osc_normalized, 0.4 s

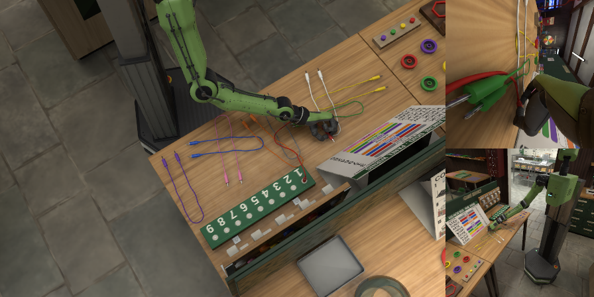R 518 -481 824, 37 -69 -62, 89 45 2, 0, tips 18 37 105, 18 59 108, 7 44 63, -10 42 56. Base. Camera 136 -1114 2512, 0 36 -93, 99 -15 -6

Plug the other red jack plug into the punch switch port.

[-0.001, -0.001, 0.157, 0.000, 0.000, 0.000, 1.00, -0.002, 0.005, -0.009, 0.006, -0.010, -0.002, 0.000, 0.006, 0.000, 0.000, 0.006, 0.001, -0.001, 0.000, -0.001]
